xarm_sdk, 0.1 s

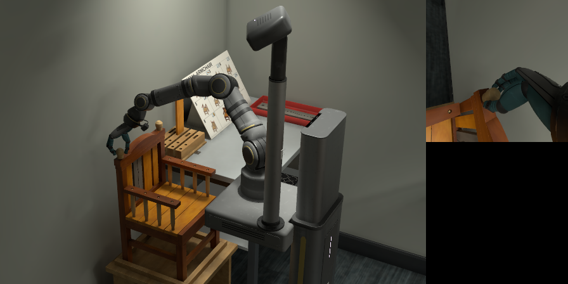R 609 68 522, -1 0 -100, 77 64 -1, 29, tips 15 17 105, 18 59 106, 4 58 104. Base. Camera -818 1865 1782, 44 -77 -47, -87 -50 0
arm.set_servo_cartesian([608.6, 68.2, 522.1, -179.5, -0.3, 129.5])
arm.set_gripper_position(305)
arm.move_thumb(14.7, 16.9, 104.8)
arm.move_index(18.4, 59.2, 105.5)
arm.move_middle(4.0, 57.7, 104.4)
base.move(0.0, 0.0, 0.0)

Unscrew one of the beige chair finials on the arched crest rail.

arm.set_servo_cartesian([608.2, 67.3, 520.7, -179.5, -0.2, 98.0])
arm.set_gripper_position(322)
arm.move_thumb(15.0, 16.8, 104.9)
arm.move_index(18.4, 59.7, 105.5)
arm.move_middle(4.0, 59.7, 104.4)
